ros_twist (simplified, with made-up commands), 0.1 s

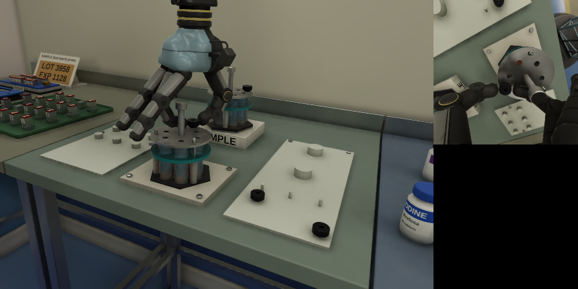R 458 -296 93, 0 0 -100, -75 67 0, 26, tips 0 -26 158, 30 124 157, 0 23 160, -30 124 157. Camera -119 -462 295, 91 18 -37, 21 -98 4

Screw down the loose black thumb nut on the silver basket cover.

twist: {linear: {x: -0.001, y: -0.001, z: 0.000}, angular: {x: 0.00, y: 0.00, z: 0.00}}
gripper: {position: 0.023}
thumb: {thumb_x: 0.000, thumb_y: 0.028, thumb_z: -0.001}
index: {index_x: 0.000, index_y: 0.000, index_z: 0.000}
middle: {middle_x: 0.000, middle_y: -0.024, middle_z: 0.000}
ring: {ring_x: 0.000, ring_y: 0.000, ring_z: 0.000}
